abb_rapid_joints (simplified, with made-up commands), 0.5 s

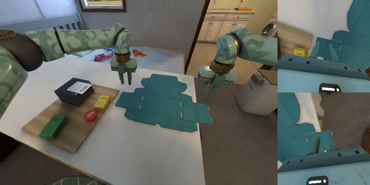R joints 122 28 -105 74 -109 106 -166, 641 -202 69, -2 0 -100, -6 -100 0, 28. L joints 122 30 -104 76 -108 104 -165, 641 175 74, -1 0 -100, 6 -100 0, 28. Torso joints 171. Base. Head 14 42. Camera 242 -2 390, 71 20 -67, 25 -97 -2
T_ROB_R: MoveAbsJ [122.4,27.8,-105.3,74.3,-108.8,105.7,-165.8], v10, fine, tool0;
T_ROB_R: g_MoveTo 27.9;
T_ROB_L: MoveAbsJ [121.6,30.1,-104.2,75.7,-107.7,103.6,-165.3], v10, fine, tool0;
T_ROB_L: g_MoveTo 28.0;
Set_torso [171.1];
Set_base [0.0,0.0,0.0];
Set_head [14.3,41.9];

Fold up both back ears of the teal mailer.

T_ROB_R: MoveAbsJ [127.4,22.0,-122.3,68.5,-91.1,91.2,-168.9], v150, fine, tool0;
T_ROB_L: MoveAbsJ [118.2,26.4,-104.9,68.1,-107.8,100.8,-170.9], v80, fine, tool0;
Set_base [0.0,0.2,0.0];
